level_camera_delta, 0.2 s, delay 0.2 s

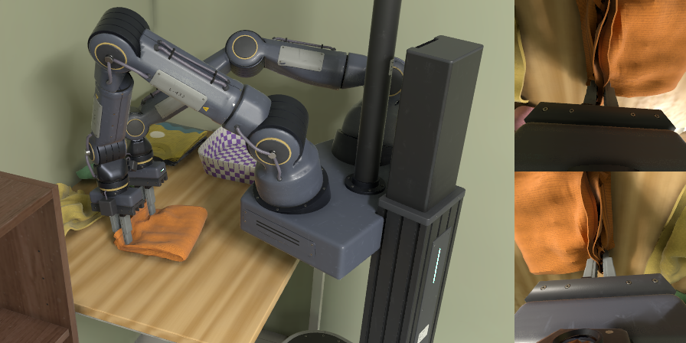R -244 847 1357, 12 99 -11, -95 15 28, 9. L -281 848 1232, 12 99 -10, 92 -15 -36, 12. Base. Camera 866, 1 48 88, 100 -3 0

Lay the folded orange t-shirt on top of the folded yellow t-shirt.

R502504500500500500495 L502503499500499500494 B500500500
